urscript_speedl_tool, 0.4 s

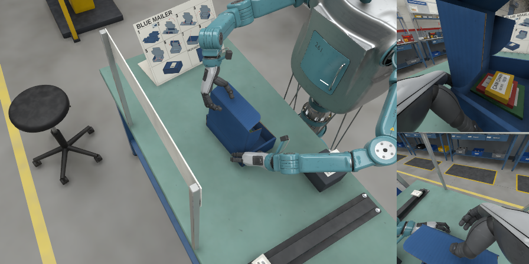R 95 860 713, 64 72 -26, -73 47 -49, 44, tips 15 17 124, 22 76 125, 4 76 125. L 202 1089 625, -3 82 57, 100 0 5, 96, tips 15 12 123, 21 -105 124, 4 -107 125. Base. Camera 1135, 0 83 56, 100 0 0

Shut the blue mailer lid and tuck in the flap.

speedl(in_tool([-0.001, -0.001, 0.001, 0.00, 0.00, 0.00]), a=5) # right
rq_move(136) # right
set_thumb([0.000, 0.000, 0.000]) # right
set_index([0.000, 0.000, 0.000]) # right
set_middle([0.000, 0.000, 0.000]) # right
speedl(in_tool([0.002, 0.009, 0.001, 0.01, 0.00, -0.02]), a=5) # left
rq_move(0) # left
set_thumb([0.000, 0.000, 0.000]) # left
set_index([0.000, 0.000, 0.000]) # left
set_middle([0.000, 0.000, 0.000]) # left
set_base([0.000, 0.000, 0.000])
